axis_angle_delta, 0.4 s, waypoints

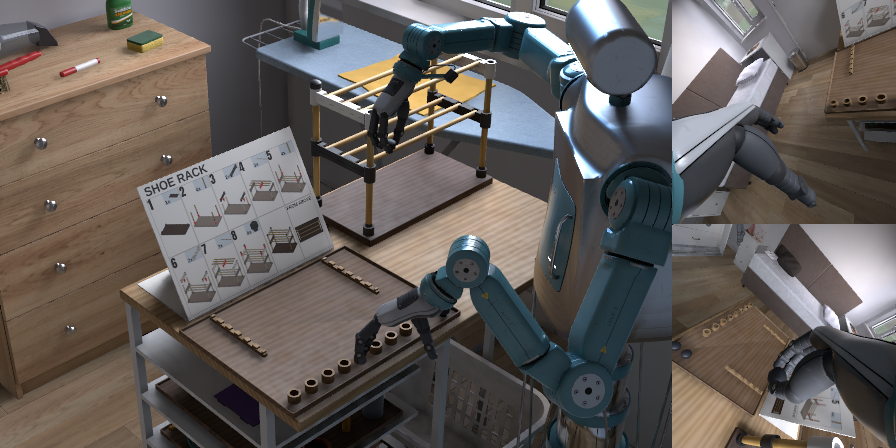R 430 -304 318, 1 1 -100, 74 67 1, 18, tips 15 29 124, 24 62 125, 6 62 125. L 443 310 234, 0 0 -100, -100 0 0, 96, tips 15 12 123, 21 -106 124, 4 -106 125. Base. Camera 556 1741 1362, -1 -85 -52, -100 1 0

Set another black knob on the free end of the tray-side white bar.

right position: 2.6 -7.6 7.0; rotation: -0.01 0.03 -1.00 13.5; gripper: 0.4; thumb: 0.2 1.6 -0.4; index: -0.1 -0.7 -0.2; middle: 0.0 -0.7 -0.3
left position: 0.1 0.0 0.0
base: 0.0 0.0 0.0
